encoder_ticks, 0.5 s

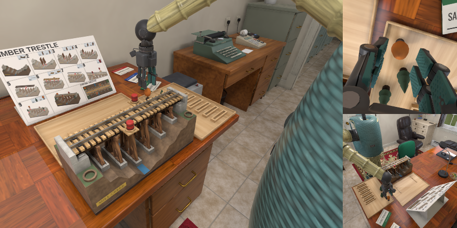R joints 116 16 41 83 -55 -58 35, 850 -84 106, 0 0 -100, 18 -98 0, 46. Torso joints 587. Base. Camera 111 330 525, 64 -50 -58, -59 -81 4
3368,2234,2518,2997,1420,1391,2451,46,587,0,0,2048

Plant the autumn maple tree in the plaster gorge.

3365,2232,2515,2998,1418,1398,2453,46,587,0,0,2048
